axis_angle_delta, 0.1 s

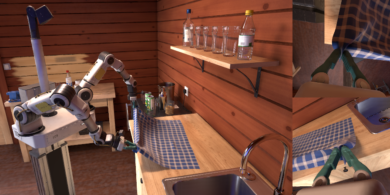R 487 150 1037, 70 61 -36, 63 -77 -9, 2. L 146 595 1066, 2 8 -100, 61 -79 -5, 2. Camera 1156 -663 1678, -55 77 -32, 82 57 -3

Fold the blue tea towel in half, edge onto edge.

right position: -0.1 0.1 5.5; rotation: -0.85 0.51 -0.16 6.4; gripper: 0.0
left position: 0.5 0.5 5.0; rotation: 0.96 -0.23 -0.18 2.8; gripper: 0.0
